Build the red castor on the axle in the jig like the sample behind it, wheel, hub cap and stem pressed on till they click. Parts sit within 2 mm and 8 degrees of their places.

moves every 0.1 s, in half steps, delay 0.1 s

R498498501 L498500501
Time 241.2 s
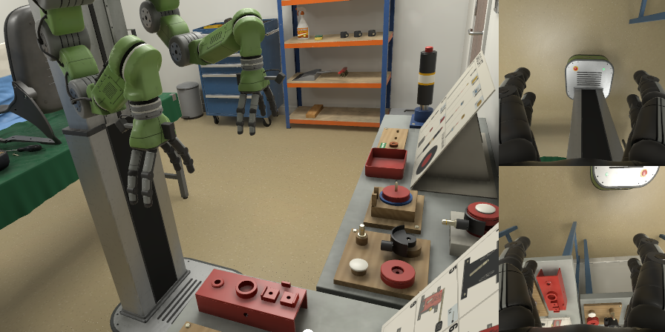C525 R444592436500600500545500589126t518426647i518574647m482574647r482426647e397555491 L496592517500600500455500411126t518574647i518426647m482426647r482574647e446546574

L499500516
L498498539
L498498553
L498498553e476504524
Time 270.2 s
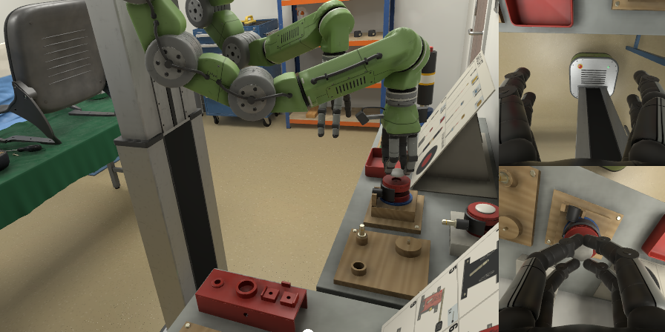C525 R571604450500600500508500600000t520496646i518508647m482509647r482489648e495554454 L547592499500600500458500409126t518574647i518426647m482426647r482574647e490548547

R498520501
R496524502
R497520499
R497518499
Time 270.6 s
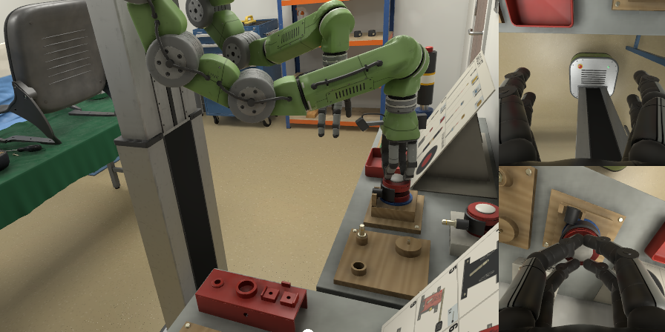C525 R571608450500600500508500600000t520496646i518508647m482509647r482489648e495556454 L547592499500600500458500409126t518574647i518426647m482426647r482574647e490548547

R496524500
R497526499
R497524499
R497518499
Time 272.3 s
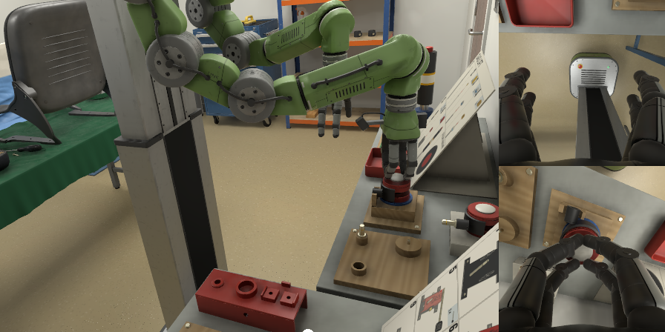C525 R571607450500600500508500600000t520496646i518508647m482509647r482489648e495556454 L547592499500600500458500409126t518574647i518426647m482426647r482574647e490548547

hold
R497502499t499505497i500488494m500489495r500514494
R497504499t499497499i500497497m500498498r500505496
Rt499487500i500508499m500508499r500495498
Rt499485501i500512500m500511500r500491499
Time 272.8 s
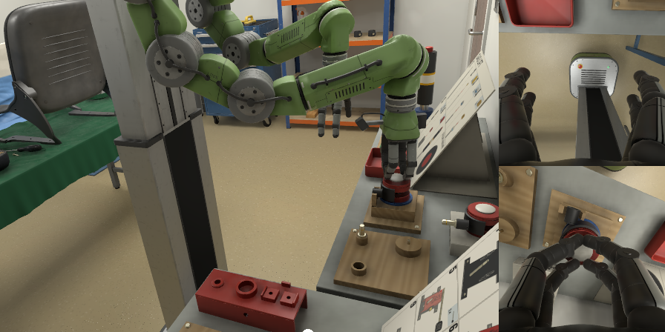C525 R571608450500600500508500600000t520495646i518508647m482509646r482489648e495556454 L547592499500600500458500409126t518574647i518426647m482426647r482574647e490548547

Rt499487501i500513501m500512501r500490500
Rt499494501i500507501m500507501r500494501
Rt499499500m500502500r500498500
hold
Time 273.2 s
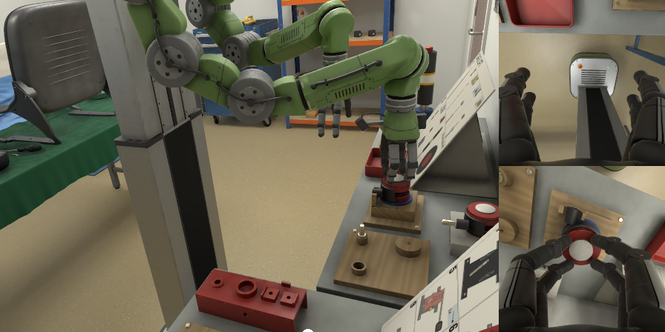C525 R571608450500600500508500600025t519480647i518520647m482520646r482480647e494556454 L547592499500600500458500409126t518574647i518426647m482426647r482574647e490548547

hold
Rt500503500i500496500m500498500r500503500
Rt500505500i500494499m500496500r500505500
R499498498t500505500i500494499m500496500r500505500
Rt500505500i500494500m500496500r500505500
Rt500505500m500496500r500505500
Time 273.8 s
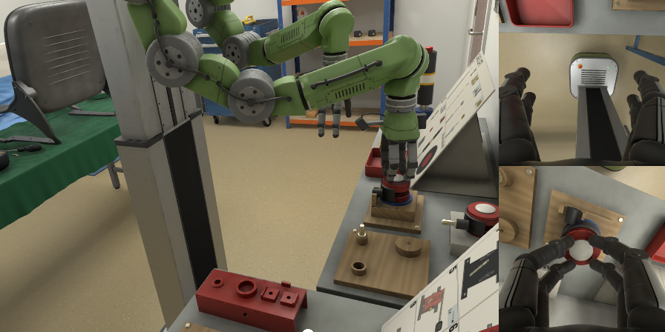C525 R571608450500600500508500600015t518485647i518516646m482517646r482484647e495556454 L547592499500600500458500409126t518574647i518426647m482426647r482574647e490548547

Rt500505500i500495500m500496500r500505500
Rt500505500i500495500m500496500r500505500
Rt500505500i500495500m500495500r500505500
Rt500501500i500499500m500495500r500501500
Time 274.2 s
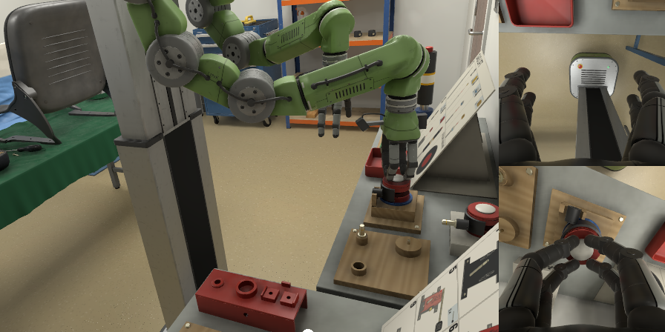C525 R571608450500600500508500600004t518491647i518511647m482513646r482489647e495556454 L547592499500600500458500409126t518574647i518426647m482426647r482574647e490548547

R497500499m500495500r500500499
R497502499t500504498i500493497m500496498r500507497
R497508499t500509496i500487494m500490495r500513494
R497516499t500513494i500481491m500484492r500519492
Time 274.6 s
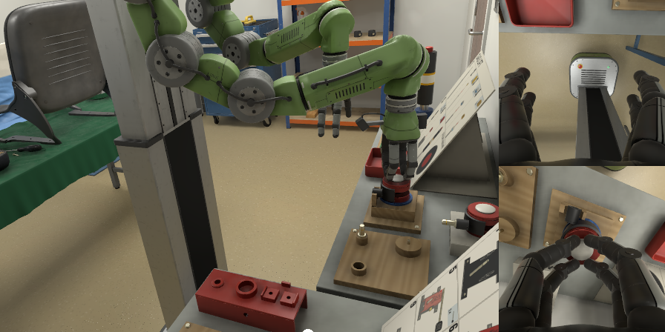C525 R571608450500600500507500600003t518491647i518511647m482510647r482489647e495556454 L547592499500600500458500409126t518574647i518426647m482426647r482574647e490548547

R497522499i500480491m500484492r500519491
R497528499
R497528499
hold
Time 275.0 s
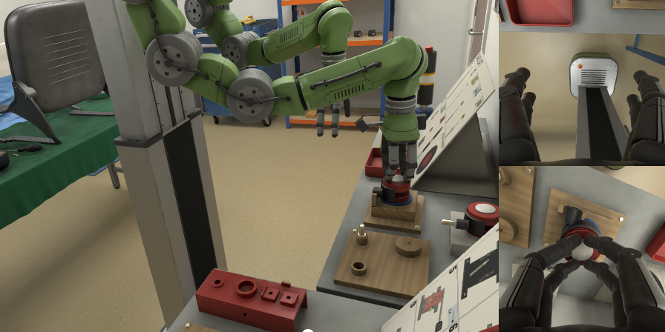C525 R571608450501600500508500600001t520493646i518510647m482509646r482489647e495556454 L546592499500600500458500409126t518574647i518426647m482426647r482574647e490548547

R496518497
R496510497
R496500497
R496492497
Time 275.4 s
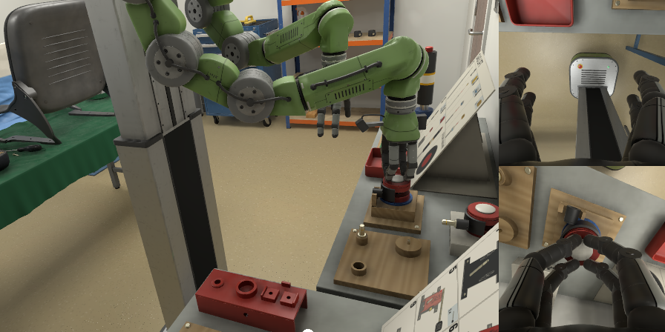C525 R571608450501600500507500600001t520493646i518510647m482509646r482489647e495556454 L547592499500600500458500409126t518574647i518426647m482426647r482574647e490548547

R497490499
hold
hold
hold
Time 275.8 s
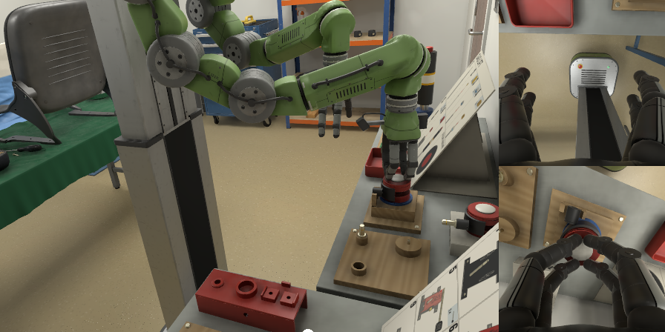C525 R571607449500600500508500600001t520493646i518510647m482509646r482489647e495556454 L547592499500600500458500409126t518574647i518426647m482426647r482574647e490548547

hold
R498502501t498515493i500476488m500480490r500525488
R498506501t498520489i500469482m500473484r500531482
R498506501t499512493i500478488m500481490r500523488
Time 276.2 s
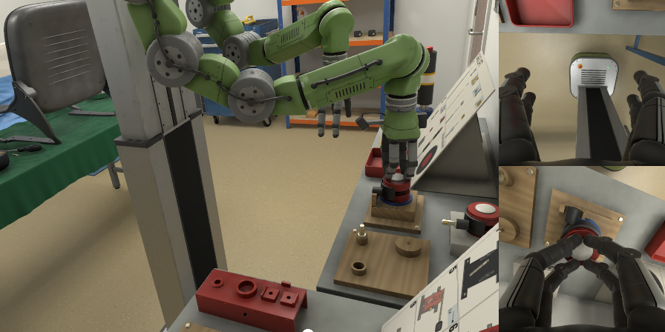C525 R571607450500600500508500600000t520493646i518510647m482509646r482489647e495556454 L547592499500600500458500409126t518574647i518426647m482426647r482574647e490548547

Rt499498498i500495496m500497497r500505496
Rt499488500i500508499m500509500r500492499
Rt499486501i500511500m500512501r500491500
Rt499488502i500512501m500512502r500490501
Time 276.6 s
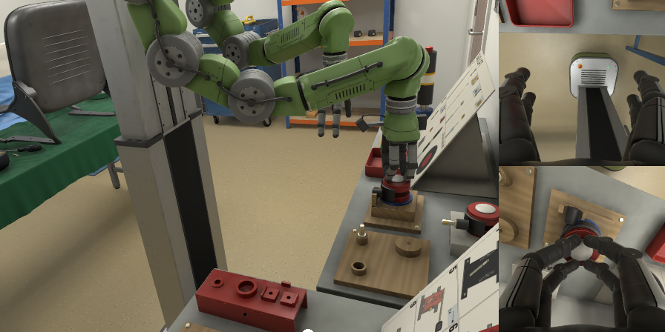C525 R571608450500600500508500600005t520490645i518511646m482510645r482488646e495556454 L547592499500600500458500409126t518574647i518426647m482426647r482574647e490548547

Rt499496501i500505501m500505501r500495501
R497490499i500501500r500499500
R496482497t500501500
R487478486498502496500
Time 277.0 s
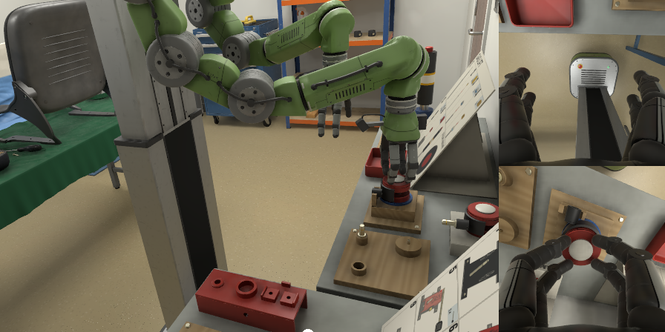C525 R571608450500600500507500600025t518479647i518521647m482520647r482479647e495556454 L547592499500600500458500409126t518574647i518426647m482426647r482574647e490548547

R473480471498506490500
R461488459497512484500
R455496451494518478500
R453502447493518475500
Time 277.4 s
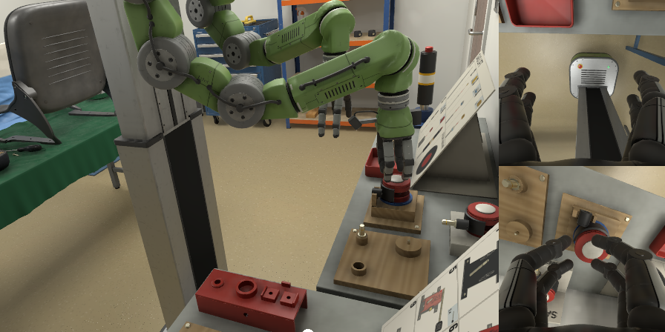C525 R567604444507600498512501599024t519480647i518520647m482520647r482480647e487559453 L547592499500600500458500409126t518574647i518426647m482426647r482574647e490548547

R453506447493518475500
R454512449493518475500
R453516447493520475500
R453522447493520475500
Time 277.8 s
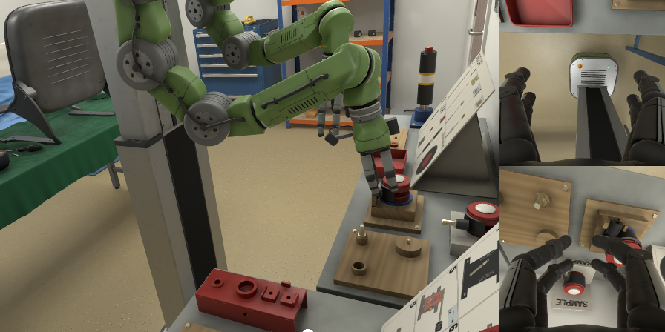C525 R558605433525596491526502597024t519480647i518520647m482520647r482480647e469566453 L547592499500600500458500409126t518574647i518426647m482426647r482574647e490548547

R454526449493518475500
R460524457494514478500
R469520466496512482500
R483512482
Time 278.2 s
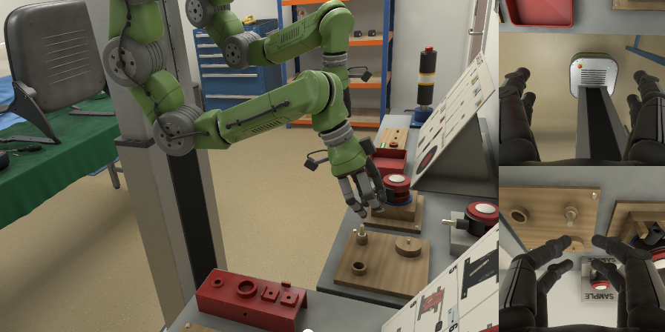C525 R549610422540590483538501592024t519480647i518520647m482520647r482480647e453571456 L547592499500600500458500409126t518574647i518426647m482426647r482574647e490548547

R493504494
hold
hold
hold
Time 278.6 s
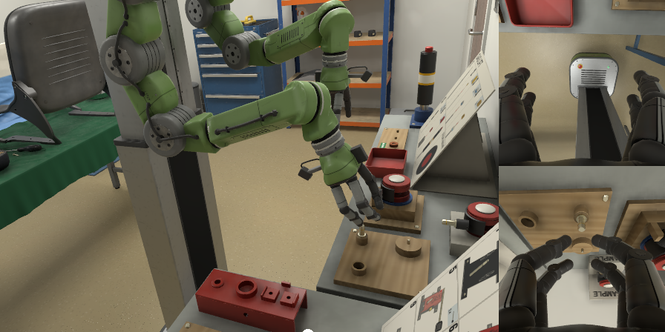C525 R547611419543588481541500591024t519480647i518520647m482520647r482480647e449571457 L547592499500600500458500409126t518574647i518426647m482426647r482574647e490548547

R498516501
R500530500
R500536500
R502532499497500499500t500504500i500497500m500497500r500503500
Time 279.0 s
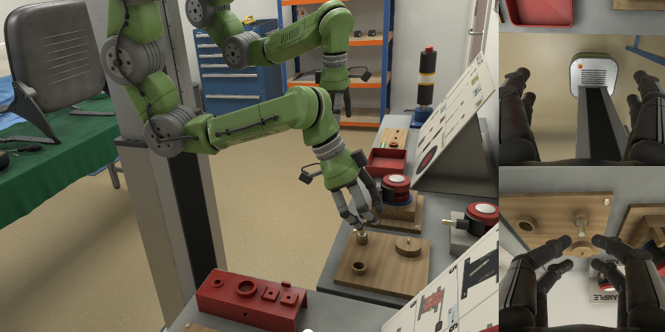C525 R547615419543588481541500591024t519480647i518520647m482520647r482480647e449572457 L547592499500600500458500409126t518574647i518426647m482426647r482574647e490548547

R500522500t500506500i500495500m500494500r500505500
R499508503t500506500i500495500r500505500
Rt500506500i500495500m500494500r500505500
R498500501t500506500i500495500m500494500r500505500
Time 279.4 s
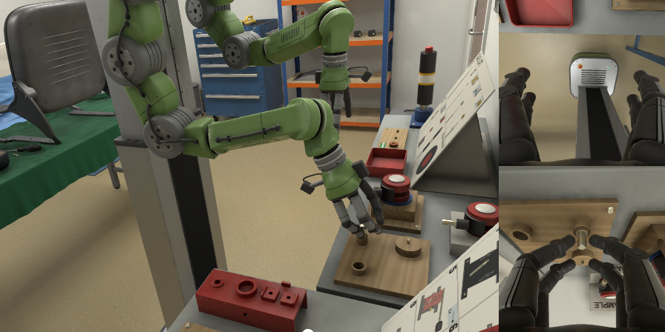C525 R548620419543588480541501591015t519486647i518516647m482516647r482484647e448572457 L547592499500600500458500409126t518574647i518426647m482426647r482574647e490548547

Rt500506500i500495500m500494500r500505500
Rt500501500i500499500m500494500r500505500
Rt500500499m500494500r500505500
Rr500505500
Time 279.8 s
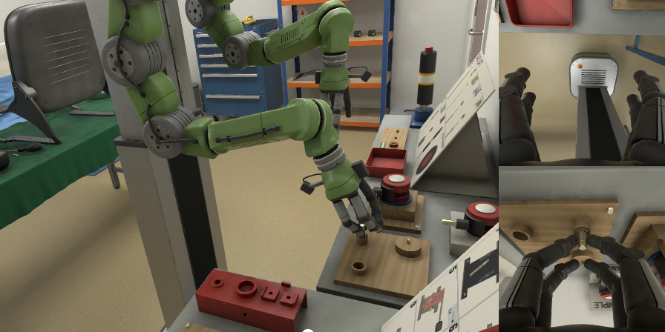C525 R547620419543588480541501591008t519489648i518513647m482509647r482489647e448572457 L547592499500600500458500409126t518574647i518426647m482426647r482574647e490548547

Rt500503499i500497499m500498499r500501500
Rt500517492i500478489m500480488r500520489
R498494501t500530482i500461474m500463472r500536473
R498486501t500537474i500452461m500455459r500545460
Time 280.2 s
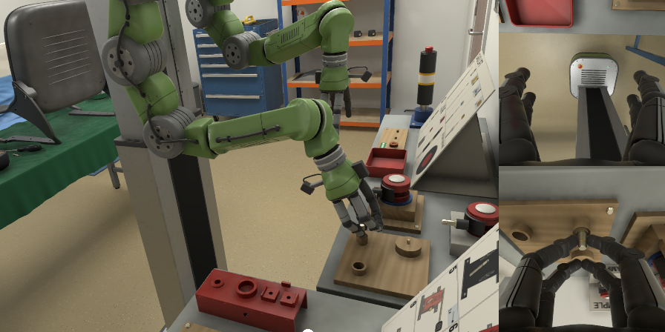C525 R548620419543588480541501591006t519490647i518512647m482505646r482493646e448572457 L547592499500600500458500409126t518574647i518426647m482426647r482574647e490548547

R498474501t500534477i500455465m500458464r500542465
R497466504t500527483i500461474m500464473r500535474
R497470508496494500500t500521488i500468481m500471481r500528482
R496482515489482501500t500516492i500474487m500478487r500522488
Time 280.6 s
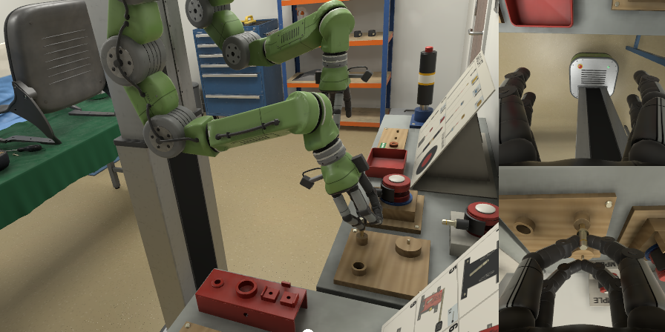C525 R547615419543588480541501591003t519492646i518512646m482504645r482494645e448572457 L547592499500600500458500409126t518574647i518426647m482426647r482574647e490548547

R494492525479468503500
R493494537469454504500
R492494544463444502500t500519490i500472485m500475485r500525485
R491494546461440503500t500523488i500467481m500470481r500530481
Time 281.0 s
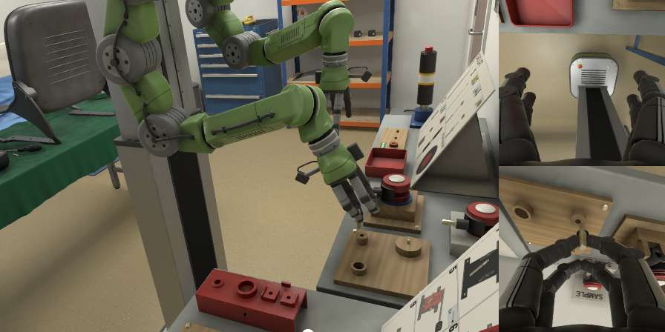C525 R547613424546586477520515597004t519492646i518512646m482504645r482494645e444571458 L547592499500600500458500409126t518574647i518426647m482426647r482574647e490548547

R490494544460440503500t500526484i500463476m500466476r500534476
R491496542458440504500t500529482i500459472m500463471r500538472
R490502540457442507500t500532479i500455467m500459466r500541467
R492506539454444506500t500534476i500452462m500457461r500544462
